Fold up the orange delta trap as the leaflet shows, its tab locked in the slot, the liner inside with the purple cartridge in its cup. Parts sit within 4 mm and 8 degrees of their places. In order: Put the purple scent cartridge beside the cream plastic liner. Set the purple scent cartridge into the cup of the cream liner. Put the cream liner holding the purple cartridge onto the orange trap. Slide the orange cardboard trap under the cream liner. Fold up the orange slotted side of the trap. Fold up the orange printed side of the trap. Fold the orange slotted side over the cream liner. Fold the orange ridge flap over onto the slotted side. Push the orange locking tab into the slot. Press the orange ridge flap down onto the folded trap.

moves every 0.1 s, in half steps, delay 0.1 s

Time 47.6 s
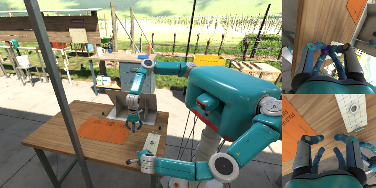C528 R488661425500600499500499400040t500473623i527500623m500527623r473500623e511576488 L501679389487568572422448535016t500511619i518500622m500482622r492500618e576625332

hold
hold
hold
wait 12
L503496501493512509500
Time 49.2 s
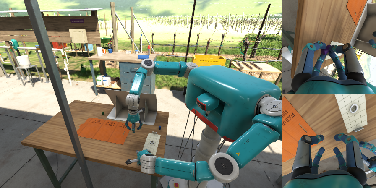C528 R488661425500600499500499400040t500473623i527500623m500527623r473500623e511576488 L501679389487568572422448535016t500511619i518500622m500482622r492500618e576625332

L503496501484526520500
L503498503479538528500
L503500503474548535500
L503500503470552537500
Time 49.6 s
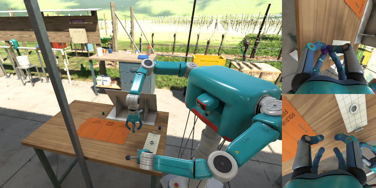C528 R488661425500600499500499400040t500473623i527500623m500527623r473500623e511576488 L501679389490573567436443552016t500511619i518500622m500482622r492500618e575623333

L506498504471552539500
L506498504471552539500
L505500502471552539500
L505500502470552537500
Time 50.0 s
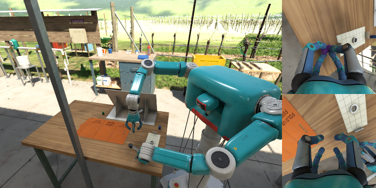C528 R488661425500600499500499400040t500473623i527500623m500527623r473500623e511576488 L502680389491584553480446582016t500511619i518500622m500482622r492500618e573619333

L505500502470552537500
L506500504473552538500
L508500503473552538500
L507500501470552537500
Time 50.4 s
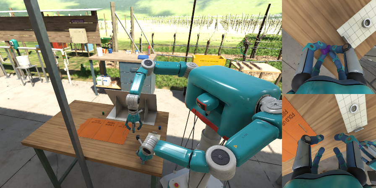C528 R488661425500600499500499400040t500473623i527500623m500527623r473500623e511576488 L503681389484591539528467590016t500511619i518500622m500482622r492500618e572616331

L505500502470552537500
L505500502473550538500
L507500501473552538500
L508502503472550536500
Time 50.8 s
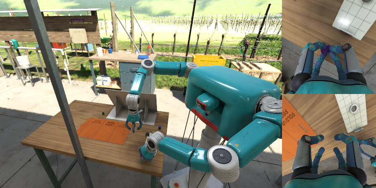C528 R488661425500600499500499400040t500473623i527500623m500527623r473500623e511576488 L503681389470591527566499575016t500511619i518500622m500482622r492500618e572613328

L507502501474548535500
L505500502479538528500
L504498500484526520500
hold
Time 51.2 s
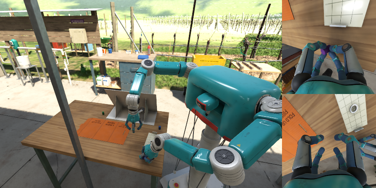C528 R488661425500600499500499400040t500473623i527500623m500527623r473500623e511576488 L504682389456587523584530546016t500511619i518500622m500482622r492500618e573611326

L503496501499504503500
L501496502500500500500
hold
hold
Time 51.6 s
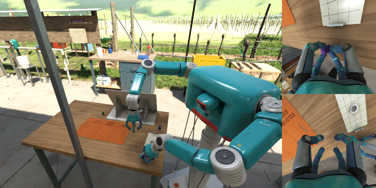C528 R488661425500600500500500400040t500473623i527500623m500527623r473500623e511576488 L505682389454586523585535540016t500511619i518500622m500482622r492500618e573611325

hold
hold
hold
hold
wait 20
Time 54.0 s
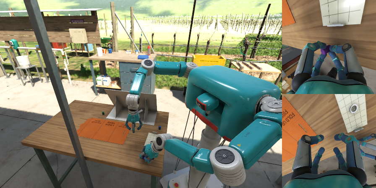C528 R488661425500600499500499400040t500473623i527500623m500527623r473500623e511576488 L504682389454586523585535540016t500511619i518500622m500482622r492500618e573611325

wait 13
L502506499
L502514499
L503516501
L503514501
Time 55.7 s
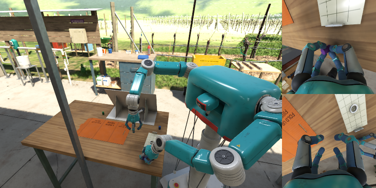C528 R488661425500600499500499400040t500473623i527500623m500527623r473500623e511576488 L504684389454586523585535540016t500511619i518500622m500482622r492500618e573612326

L503512501
L502508499
hold
Li489500495
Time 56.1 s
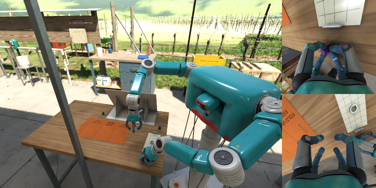C528 R489661425500600499500499400040t500473623i527500623m500527623r473500623e511576488 L504686389454586523585535540016t500511619i518500622m500482622r492500618e574613326

Lt500503502i493500497m500507497r496500502
Lt500509503i500500499m500499500r489500504
Lt500513504i506500501m500494501r485500505
Li506500501m500494501r487500504
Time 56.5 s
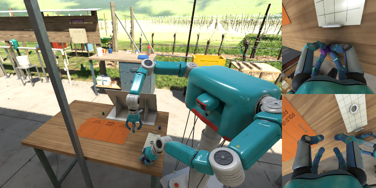C528 R489661425500600499500499400040t500473623i527500623m500527623r473500623e511576488 L504687389454586523585535540022t500516621i520500622m500481622r486500620e574613326

Lt500508502i506500501m500494501
Lt500508502i503500501m500497500r493500501
Lt500508502i501500500m500499500r493500501
Lt500510502i501500500m500499500r492500501
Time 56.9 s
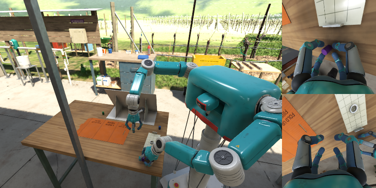C528 R489661425500600499500499400040t500473623i527500623m500527623r473500623e511576488 L504686389454586523585535540032t500521622i525500623m500475623r479500622e574613326

L503500501t500510503r492500502
Lt500513503i503500500m500496500r489500502
L504496500t500513503i503500500m500497500r489500502
L507490501t500513502r489500502
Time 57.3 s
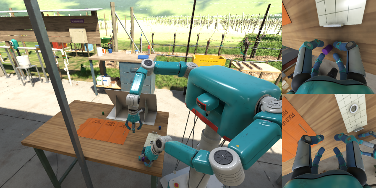C528 R489661425500600499500499400040t500473623i527500623m500527623r473500623e511576488 L504686389454586523585535540039t500525622i527500623m500473623r474500622e574613326

L508474499t500511502
L513456494t500508501i502500500m500498500r494500501
L519446490501490497500t500498500r502500500
L527450486504476494500t500494499r504500499
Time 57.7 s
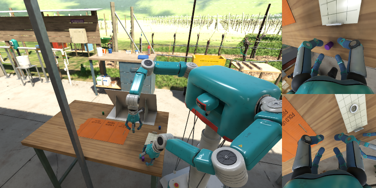C528 R488661425500600499500499400040t500473623i527500623m500527623r473500623e511576488 L506679388454586522584535541053t500538624i529500623m500471623r465500624e574610324

L535462481509456490500t500493499r505500499
L542472476511438485500
L547478471512430482500
R503498497500496500500i499500500m500499500 L546478470514428483500
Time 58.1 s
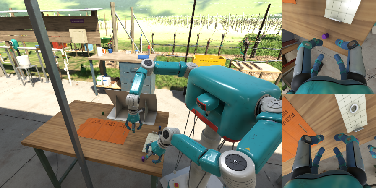C528 R489661425500600499500499400040t500473623i527500623m500527623r473500623e511576488 L514672383456589511566524571047t500531624i530500623m500470623r469500623e577608319

R507504482501484502500 L546480470514426483500r501500500
R517514462501468502500 L546480470512426482500
R525524441500448500500 L548480471514428481500
R531530426500434500500 L546480470514428481500
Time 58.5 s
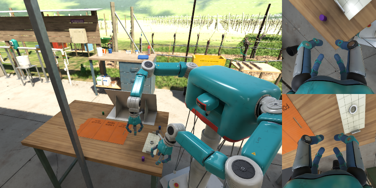C528 R491663419500600500517500401040t500473623i526500623m500526623r473500623e512578484 L524668376466594499521509597047t500530624i530500623m500470623r470500623e580610316

R534532418501428502500e516538419 L545480468512428482500
R534532416501426502500e522538414 L546480470512426482500
R533532420500428500500e527542421 L546480470514426481500
R531530426500434500500e532540428 L548482469514428481500
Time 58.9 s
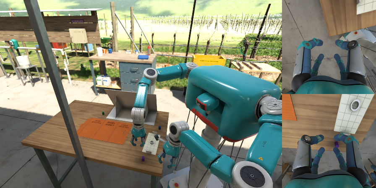C528 R498671402500600500565500424039t500473623i526500623m500526623r473500623e515586468 L534665369482598494468500595047t500530624i530500623m500470623r470500623e584612312

R525520441501448502500 L546480470512430482500
R518512462501466502500 L542482471511434485500
R507506482498482501500 L533484480510450487500
R502500495 L522488486507466491500
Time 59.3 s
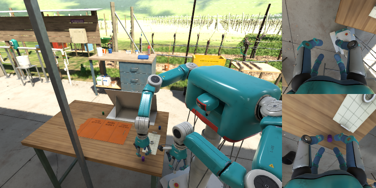C528 R502675390500600501587501450039t500473623i526500623m500526623r473500623e521593456 L544661363496600498426499567047t500530624i530500623m500470623r470500623e589614307

L512494493502482495500
hold
hold
hold
hold
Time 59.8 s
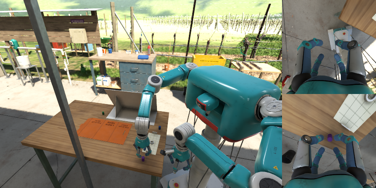C528 R502675390500600500587500451039t500473623i526500623m500526623r473500623e521594455 L546661361500600500419500558047t500530624i530500623m500470623r470500623e592614306

R504512500
R507526497
R507530497
R504528500
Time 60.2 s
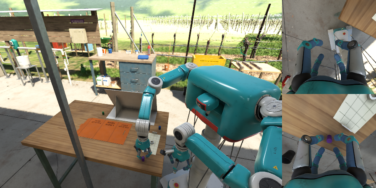C528 R503679390500600500587500451039t500473623i526500623m500526623r473500623e522596454 L546661361500600500419500559047t500530624i530500623m500470623r470500623e592614306

R503526501
R501522502
R502512499
R502502499
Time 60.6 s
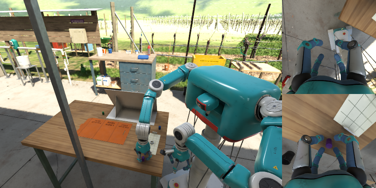C528 R503685390500600500587500451039t500473623i526500623m500526623r473500623e524601453 L546661361500600500419500559047t500530624i530500623m500470623r470500623e592614306

hold
Rt500504500i495500500m500496500r504500500
Rt500512500i487500500m500488500r512500500
Rm500488500
Rt500512500i487500499m500488500r512500500
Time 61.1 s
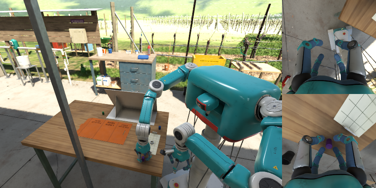C528 R503685390500600500587500451032t500477623i523500624m500523623r476500623e524601453 L546661361500600500419500559047t500530624i530500623m500470623r470500623e592614306

Rt500505500i493500499m500494500r506500500
Rt500505500i495500500m500494500r506500500
Rt500503498i495500497m500494497r505500497
Rt500507495i488500493m500488493r511500493
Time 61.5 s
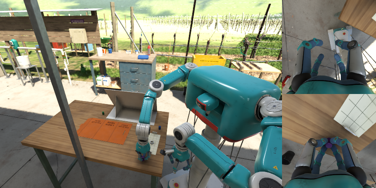C528 R503685390500600500587500451015t500486624i514500624m500515624r485500624e524601453 L546661361500600500419500559047t500530624i530500623m500470623r470500623e592614306

R501494502t500511493i483500489m500482489r517500489
R503474501m500483490
R502452499i484500491r516500491
R502446499e489460505
